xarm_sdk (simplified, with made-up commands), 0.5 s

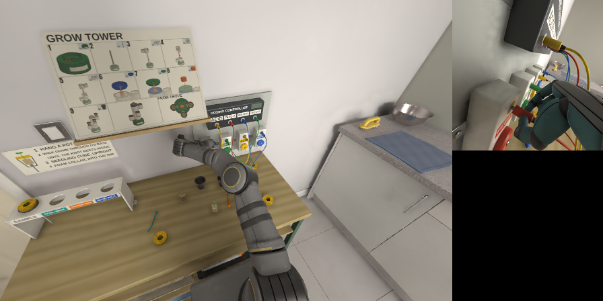R 692 -23 188, 49 -21 -84, 3 -96 26, 3, tips 15 28 91, 15 48 92, 5 38 52. Base. Head -20 40. Camera 19 130 744, 72 -26 -64, -34 -94 0
arm.set_servo_cartesian([692.0, -22.5, 187.5, 162.7, -28.0, 10.3])
arm.set_gripper_position(28)
arm.move_thumb(14.9, 27.8, 90.8)
arm.move_index(15.2, 48.4, 91.8)
arm.move_middle(5.4, 37.8, 52.1)
base.move(0.0, 0.0, 0.0)
head.move(-20.0, 40.0)

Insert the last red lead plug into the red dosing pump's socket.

arm.set_servo_cartesian([701.2, -23.1, 188.3, 162.7, -28.2, 10.2])
arm.set_gripper_position(0)
arm.move_thumb(18.9, 48.3, 78.3)
arm.move_index(20.2, 29.4, 76.8)
arm.move_middle(5.4, 37.8, 52.0)
base.move(0.1, -0.1, 0.0)
